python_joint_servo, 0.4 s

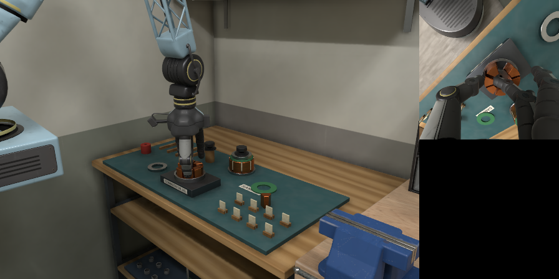R joints 10 32 10 131 -12 16 -39, 544 -6 83, 3 3 -100, 66 75 4, 15, tips 0 -21 176, 30 96 176, 0 17 178, -30 98 176. Torso joints 588. Camera -25 -826 497, 59 74 -32, 78 -63 -3
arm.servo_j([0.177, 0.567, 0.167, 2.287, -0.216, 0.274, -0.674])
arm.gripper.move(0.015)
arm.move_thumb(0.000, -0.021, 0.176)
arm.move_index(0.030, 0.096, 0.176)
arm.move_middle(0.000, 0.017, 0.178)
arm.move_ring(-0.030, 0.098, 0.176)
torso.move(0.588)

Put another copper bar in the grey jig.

arm.servo_j([0.173, 0.572, 0.163, 2.286, -0.217, 0.268, -0.672])
arm.gripper.move(0.001)
arm.move_thumb(0.000, -0.020, 0.176)
arm.move_index(0.030, 0.095, 0.176)
arm.move_middle(0.000, 0.016, 0.178)
